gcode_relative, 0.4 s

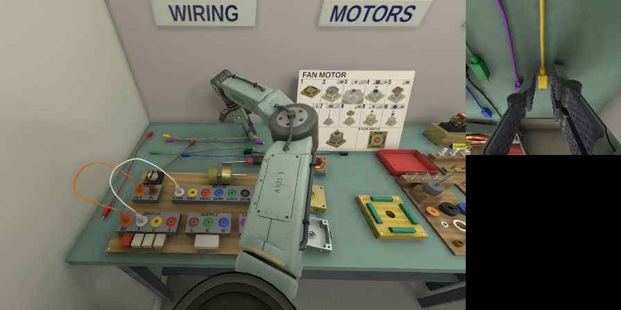R 876 -62 26, 0 -45 -89, 100 0 1, 19. Base. Camera 238 2 503, 73 2 -69, 2 -100 0

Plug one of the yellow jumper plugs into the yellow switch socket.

G91 G1 X0.2 Y0.1 Z-0.6 A0.0 B-0.2 C0.0 S0.4
